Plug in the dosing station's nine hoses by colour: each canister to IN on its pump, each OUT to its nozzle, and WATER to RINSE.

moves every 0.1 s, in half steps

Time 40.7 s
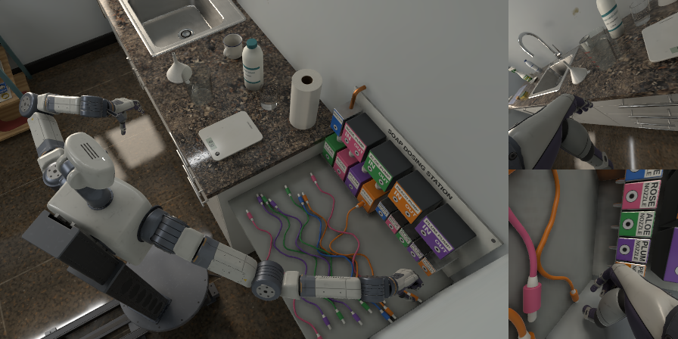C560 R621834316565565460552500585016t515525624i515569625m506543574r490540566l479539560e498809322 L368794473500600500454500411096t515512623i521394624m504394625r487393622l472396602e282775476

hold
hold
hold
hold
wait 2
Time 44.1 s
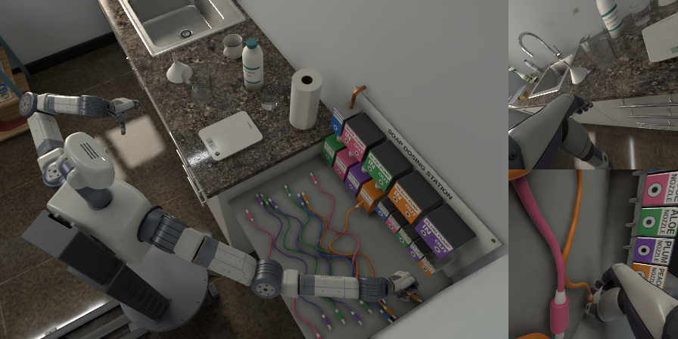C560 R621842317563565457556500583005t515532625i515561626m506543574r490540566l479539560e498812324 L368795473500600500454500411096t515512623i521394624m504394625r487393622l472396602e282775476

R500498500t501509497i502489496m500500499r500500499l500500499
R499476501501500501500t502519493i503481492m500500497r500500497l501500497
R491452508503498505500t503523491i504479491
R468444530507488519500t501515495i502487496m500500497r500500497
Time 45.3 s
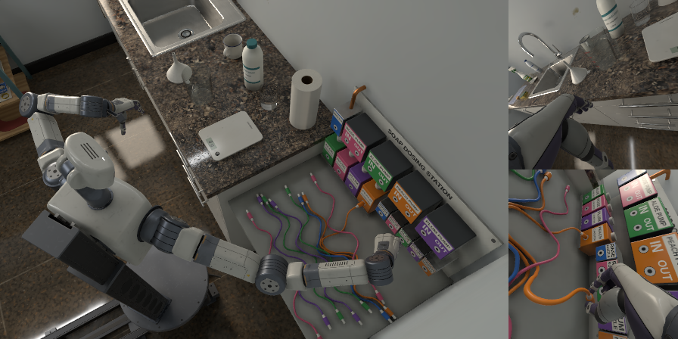C560 R600816349550587504503494600002t513534624i518558625m506544565r490541558l479540552e502799324 L368794473500600500454500411096t515512623i521394624m504394625r487393622l472396602e282775477

R464420573508446485500m500501498r500501499l500501499
R466420569502450477500t507524491
R467420567497454470500
R468422563492460466500t506524490r499501499l500501499
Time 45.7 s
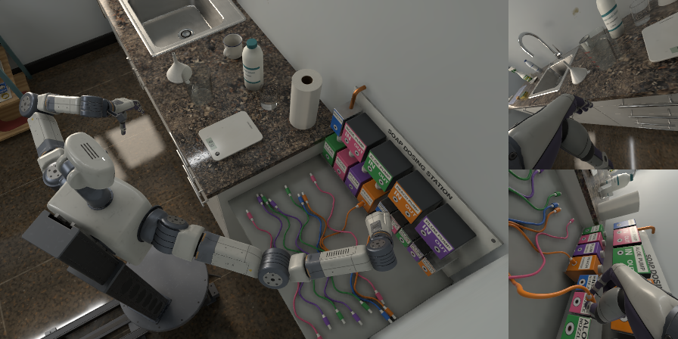C560 R594800364557579524467496594003t515534624i516558625m506545563r490541557l479541551e504794328 L368794473500600500454500411096t515512623i521394624m504394625r487393622l472396602e282775477

R472426558490466467500
R494446551491478474500
R519468541495488485500
R524488527498494493500
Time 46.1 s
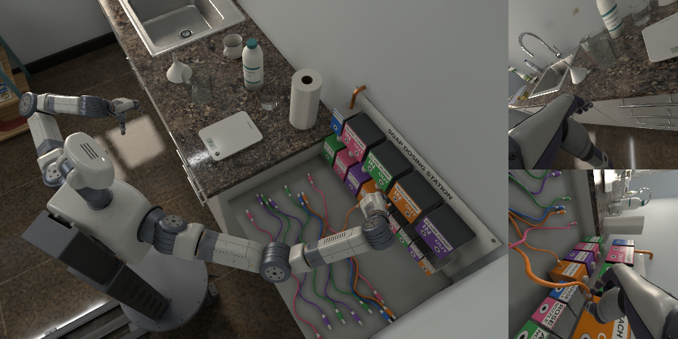C560 R593788375566569529452509587002t516534624i516559625m506545563r490542556l478542551e506789332 L367794473500600500454500411096t515512623i521394624m504394625r487393622l472396602e282775476

R513494512t502519493i503481492r500501499
Rt501512497i502488496e500494497
Rt501510497i502490497
hold
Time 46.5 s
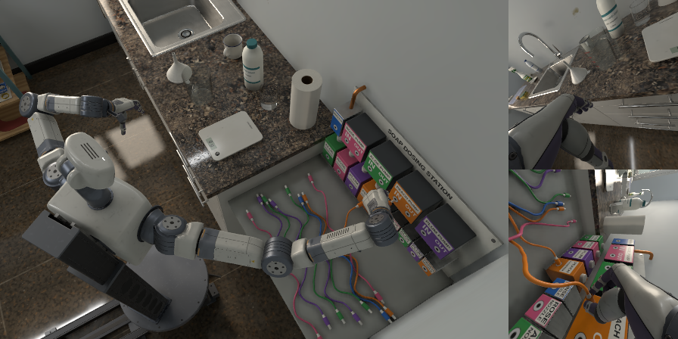C560 R595787376567568530451510587003t516533624i516559625m506545563r490543556l478542550e507787334 L368794473500600500454500411096t515512623i521394624m504394625r487393622l472396602e282775477

hold
hold
hold
R504504504497498506500
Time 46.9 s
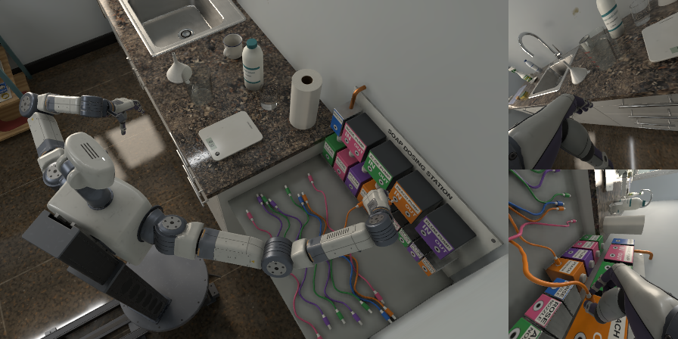C560 R595787376567568530451510587003t516534624i516559626m506545563r490543556l478542550e507787334 L368795473500600500454500411096t515512623i521394624m504394625r487393622l472396602e282775476

R506502508493494510500
R505498510
R505496507497498503500t501513496i502486495
R509500502t500511497i501488496
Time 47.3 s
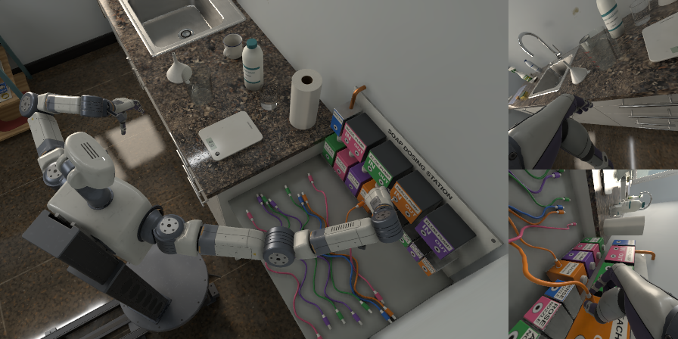C560 R596788378562572530448510585003t516534624i516559626m506545563r490543556l478542550e508781340 L368795473500600500454500411096t515512623i521394624m504394625r487393622l472396602e282775476

R510500504i501489496
hold
hold
hold
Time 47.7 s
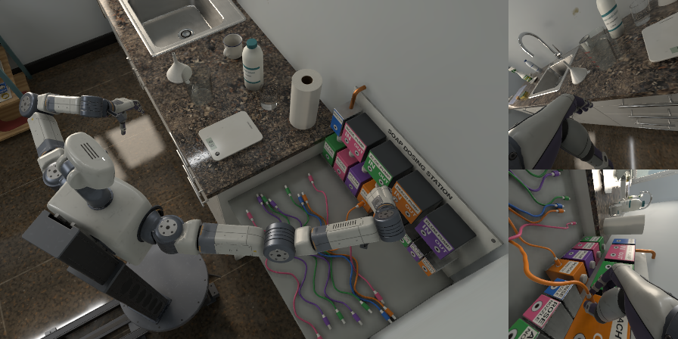C560 R597788378562572530448510585004t516533624i516559625m506545563r490543556l478542550e508778342 L368795473500600500454500411096t515512623i521394624m504394625r487393622l472396602e282775476

hold
hold
R503500503
Rt500512496i502488496
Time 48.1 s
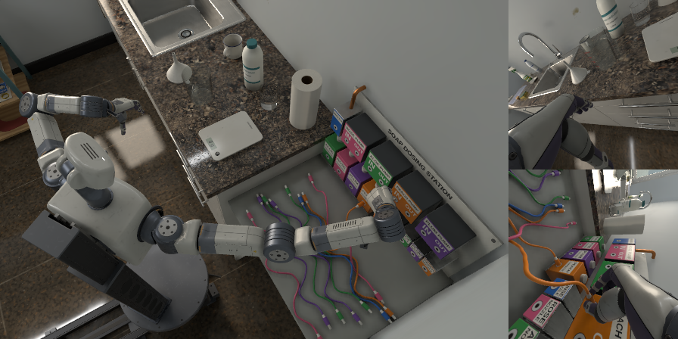C560 R597788378562572530448510585004t516533624i516559625m506545563r490543556l478542550e508778342 L368794473500600500454500411096t515512623i521394624m504394625r487393622l472396602e282775476

R506498503t500514495i502487495
R507498504t501517494i503484494
R509500505t500519493i503481493
R510502507t501521491i504479491
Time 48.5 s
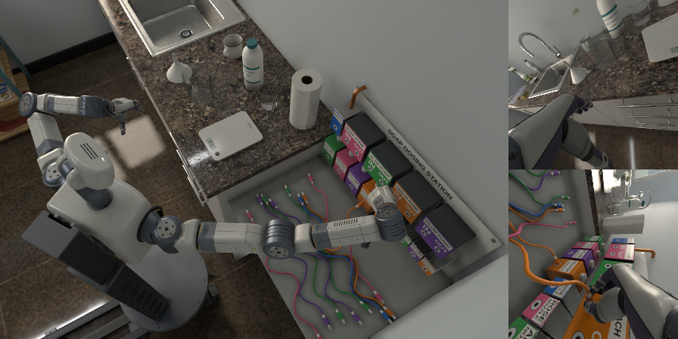C560 R598787378562572530448509585003t517534624i516559625m506545563r490543556l478542550e508774344 L367794473500600500454500411096t515512623i521394624m504394625r487393622l472396602e282775476

Rt501524490i505476489
R509502505t502526489i505473488
R509502505t501526489
R509500505e494454513
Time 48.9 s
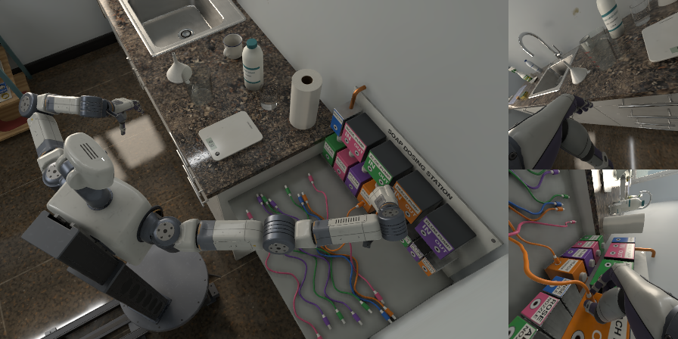C560 R599787379562573530448509585002t517535624i516559625m506545563r490543556l478542550e508769346 L367794473500600500454500411096t515512623i521394624m504394625r487393622l472396602e282775476

Re496468510
hold
hold
hold
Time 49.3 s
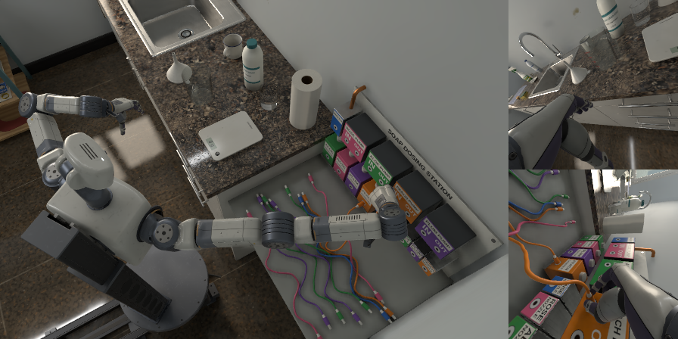C560 R599787379562573530448509585002t517535623i516559625m506545563r490543556l478542550e507765347 L367794473500600500454500411096t515512623i521394624m504394625r487393622l472396602e282775476

hold
R504504504t500513496i503486495e506528503
R500504503t500501500i500499500e508554500
R499504501t500498500i500502500
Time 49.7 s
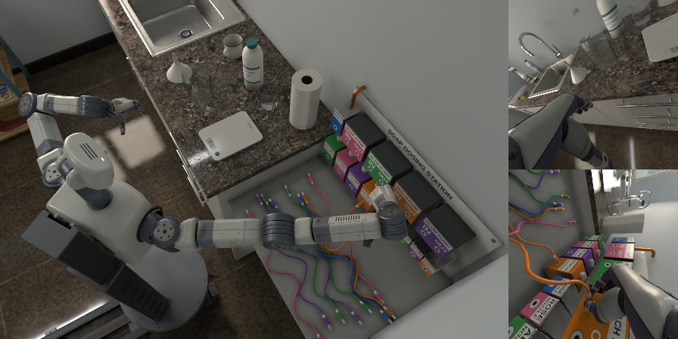C560 R599787379562572530448510585003t517534624i516560626m506545563r490543556l478542550e508770347 L367794473500600500454500411096t515512623i521394624m504394625r487393622l472396602e282775476

Rt500496500i499504500
R499506499503502497500
R493506493505504491500i499503500
R485506489505504488500
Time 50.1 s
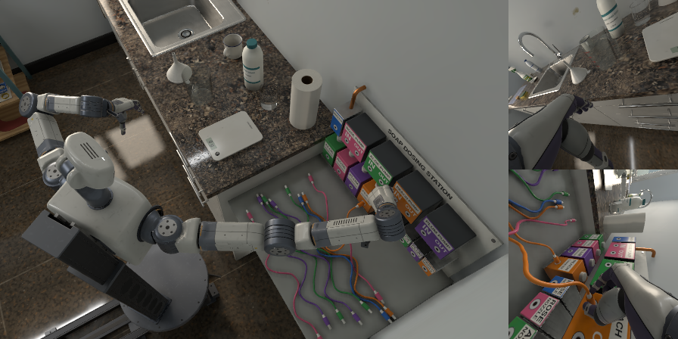C560 R598788379564571530449510586009t517530624i516563626m506545563r490543556l478542550e508780345 L368795473500600500454500411096t515512623i521394624m504394625r487393622l472396602e282775476

R479506487506502487500t499500500m500500502r500499502l500499501e493580445
R480504490507500490500t499499501m500499507r500498506l500498505
Rt498499501m500499505r500499505l500498504
R496500499501500499500t499499500m500498506r500499507l501499506
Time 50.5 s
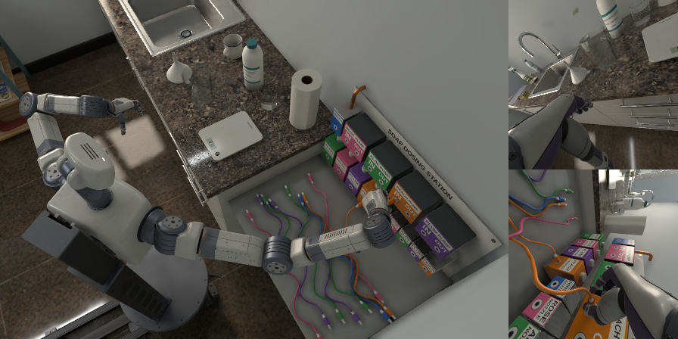C560 R595788377570564531451510587010t516529625i515565626m506544568r490541560l478540554e507792337 L368794473500600500454500411096t515512623i521394624m504394625r487393622l472396602e282775476

Rm500498504
Rm500499504r500499504l501500504
Rr500500502
Rm500501502
Rt500504501i501494500m500502502r500500501
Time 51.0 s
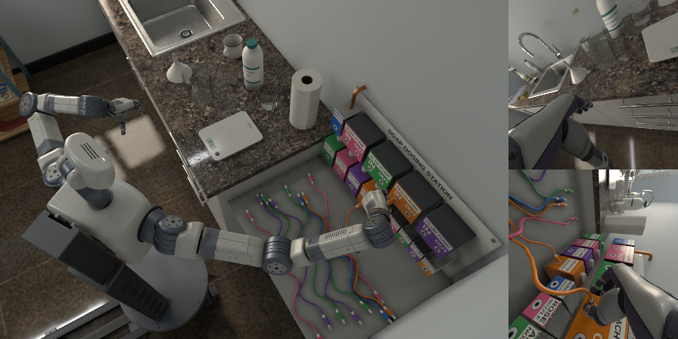C560 R595788377570564531451510587010t516529624i515565626m506542572r490540565l479539559e507792337 L368794473500600500454500411096t515512623i521394624m504394625r487393622l472396602e282775476

hold
R500500497t500504500i501493500
Rt499506500i500493500m500500501
R501498499t499506500i500494500
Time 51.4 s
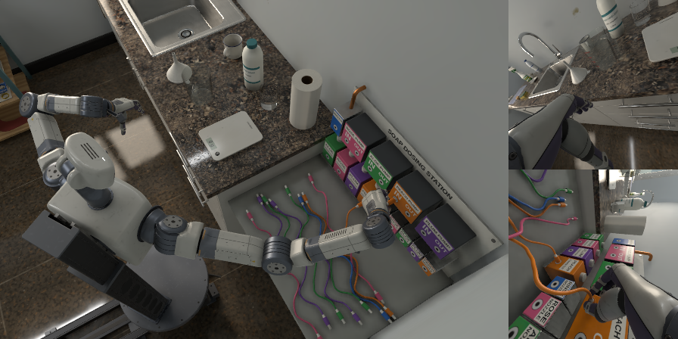C560 R595788377570564531451510587003t516533625i516558626m506544574r490540566l479539559e507792337 L368795473500600500454500411096t515512623i521394624m504394625r487393622l472396602e282775476

Ri501493499
Rt500504499i500499499
R500500500501500499500t501508497i502490497m500500499r500500499
Rt501515495i503483494m500500497r500500497l500500498
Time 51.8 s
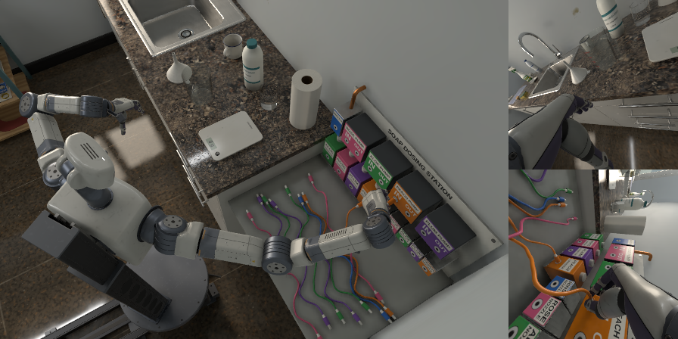C560 R595788377570564532451510587000t515537625i516556626m506543574r490540566l479539559e507792337 L368794473500600500454500411096t515512623i521394624m504394625r487393622l472396602e282775476

R501500501t502519493i504478492
Rm500500497r500500497l501500497
R507500504m500500497r500500497
R513502506m500500497l501501498
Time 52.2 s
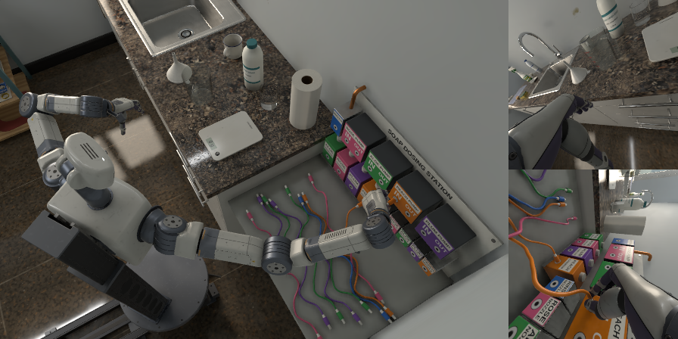C560 R595788377570564532451510587000t515536625i516553626m506544570r490540562l479539556e507792337 L367794473500600500454500411096t515512623i521394624m504394625r487393622l472396602e282775476

R516502509m500500497r500500497l500500498
R519504512500500500500m500500497l500500498
R522506514m500500497r500501497l500500498
R525508514
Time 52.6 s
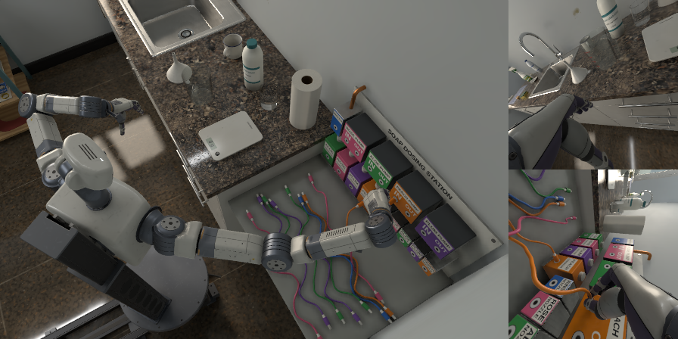C560 R596787377569564532451510587000t517537625i516554626m506544567r490540560l479540554e507789339 L367794472500600500454500411096t515512623i521394624m504394625r487393622l472396602e282775477

R525508514m500500497r500501498l500501498
R525508514
R522506512m500501498r500501498
hold
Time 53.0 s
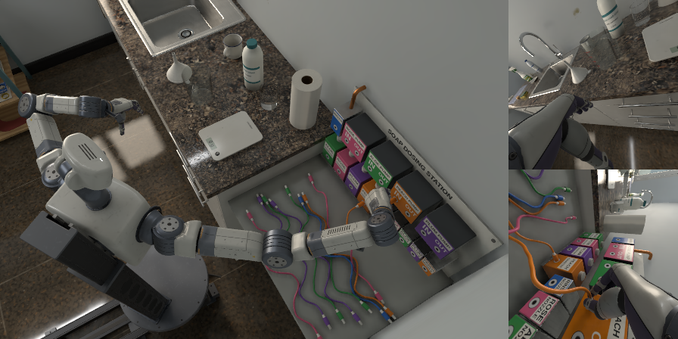C560 R597788378569565532450510586000t518537625i516554626m506544564r490541557l478541552e508787341 L367794472500600500454500411096t515512623i521394624m504394625r487393622l472396602e282775476

Rm500501499l500501499
Rr499501499
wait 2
R513506506
R504506501
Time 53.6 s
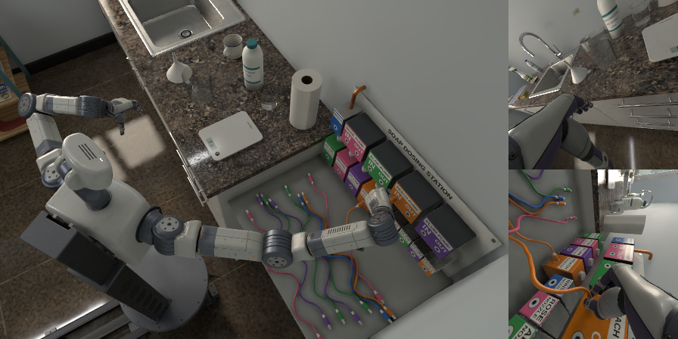C560 R597788378569565532451510586000t518537625i516554626m506545563r490542556l478542551e508788340 L367794472500600500454500411096t515512623i521394624m504394625r487393622l472396602e282775476

R500506497
R496502496
R496500496
Rt500516494i503482493r500501500
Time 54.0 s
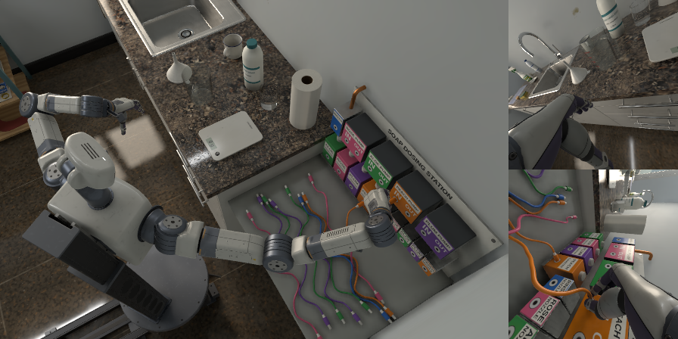C560 R596788378570564532451510587000t516537625i516554626m506545563r490542556l478542551e507791338 L368795473500600500454500411096t515512623i521394624m504394625r487393622l472396602e282775476

Rt501518493i504481492
Rt501519493i504480492
hold
R497496497t501516494i503483493m500500501
Rt501505497i501495497m500499505r500500503l501499503
Rt500492499i499510499m500499509r500498505l501498507
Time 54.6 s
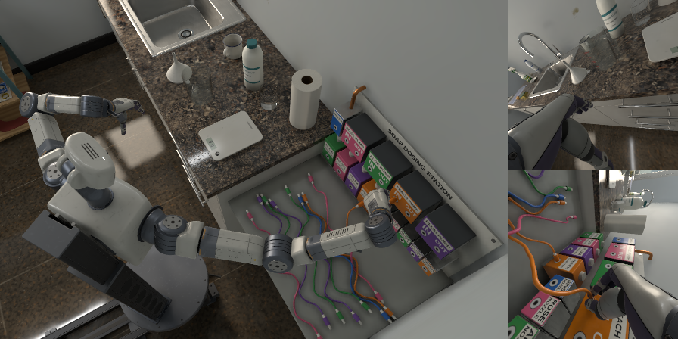C560 R596788378570564532451510587000t515537624i516554626m506544564r490543557l478542551e507791338 L368795473500600500454500411096t515512623i521394624m504394625r487393622l472396602e282775476

Rt500488500i499514499m500499509r500497508l501498505
Rt500487501i499516500r500498506
Rt500492501i499510500r500499505l500500502
Rt500498500i500503500m500500502r500500502l500500502
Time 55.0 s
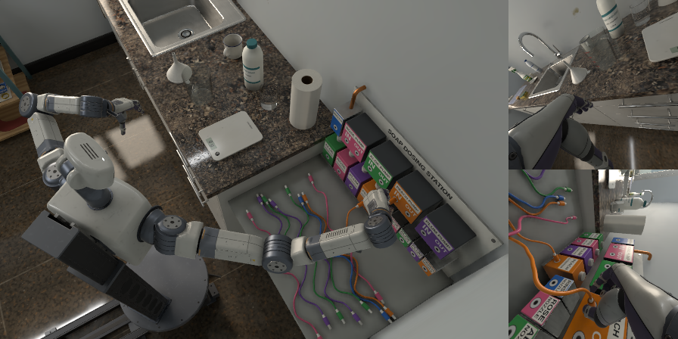C560 R596788377570564532451510587016t515525624i515569625m507543573r490540565l479540557e507791337 L368794473500600500454500411096t515512623i521394624m504394625r487393622l472396602e282775476

Rr500500502
R496494499l500500501
R488484495
R481474491l501500501
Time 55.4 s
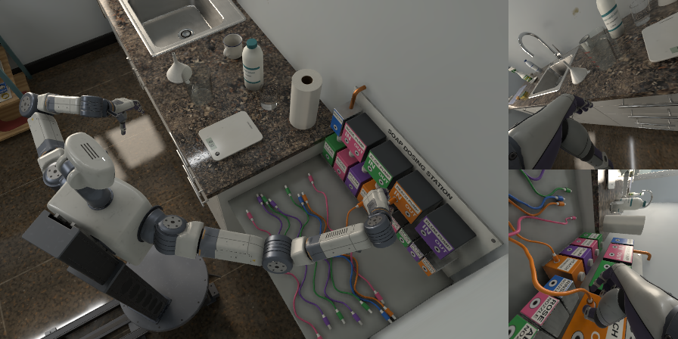C560 R595787377570564532451510587016t515525624i515569625m507543575r490540566l478540559e507791337 L368795473500600500454500411096t515512623i521394624m504394625r487393622l472396602e282775476

R475468489
R472468489
R475474489
R483480492
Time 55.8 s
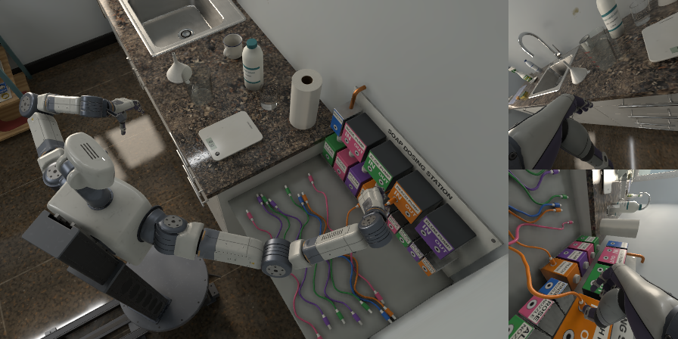C560 R590781375570564532451510587016t515525624i515569625m507543575r490540567l479540559e506792334 L368794473500600500454500411096t515512623i521394624m504394625r487393622l472396602e282775476

hold
hold
hold
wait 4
L500498500
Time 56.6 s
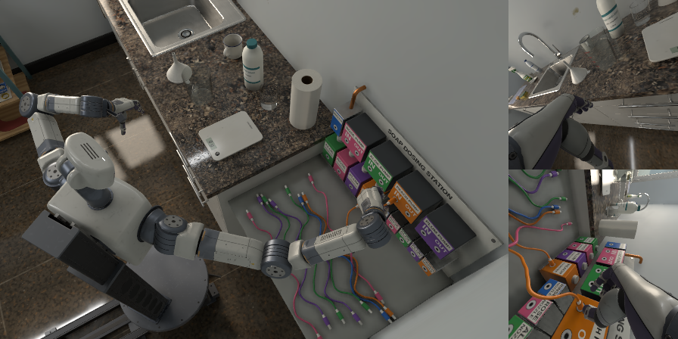C560 R589779374570564532451510587016t515525624i515569625m507543575r490540567l479540559e506792334 L368794473500600500454500411096t515512623i521394624m504394625r487393622l472396602e282775476

Re498498496 L500492500e500492500
R500502500e497496495 L500482500e500482500
Re496496496 L500474500e500474500
Re494496497 L500470500e500468500
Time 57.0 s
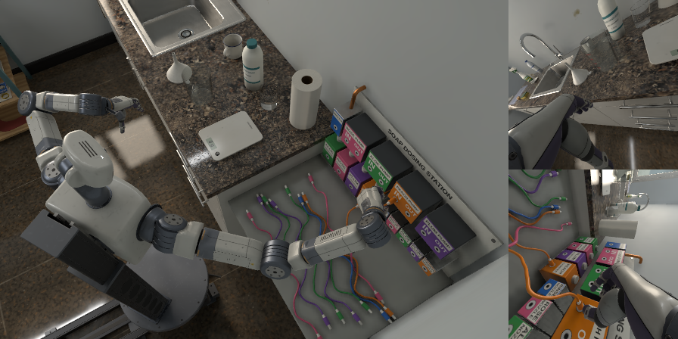C560 R589779375570564532451510587016t515525624i515569625m507543575r490540567l479540559e506791333 L368792473500600500454500411096t515512623i521394624m504394625r487393622l472396602e282772477

Re496494499 L500464500e500464500
Re494492500 L500460500e500462500
Re493492502 L500460500e500460500
R500500500e493488502 L500462500e500460500
